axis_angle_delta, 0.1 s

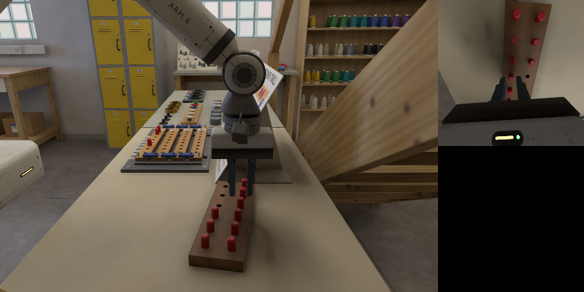R 668 5 65, 0 0 -100, -100 0 0, 22. Camera 636 -512 348, -2 94 -35, 100 2 -1

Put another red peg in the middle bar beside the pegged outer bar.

position: 0.0 0.0 -0.7; rotation: -0.05 -0.97 -0.22 0.1
